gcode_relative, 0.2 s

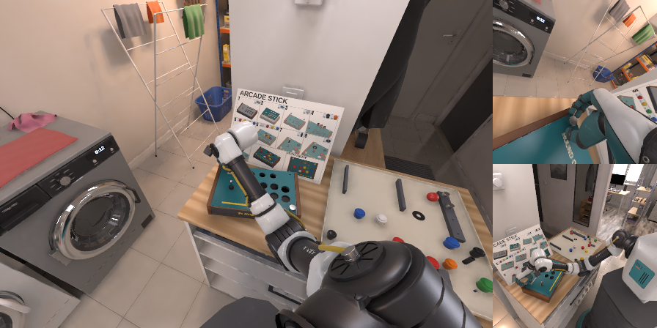R 553 -340 77, 0 0 -100, 99 -10 0, 26, tips 14 27 124, 24 67 125, 7 68 125, -10 41 62, -22 40 56. Base. Head -38 42. Camera 70 -56 611, 57 -45 -69, -61 -79 1

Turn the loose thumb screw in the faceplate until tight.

G91 G1 X0.0 Y-0.6 Z-0.2 A0.0 B0.0 C21.7 S26.2
M100 (index) 0.0 1.1 1.0
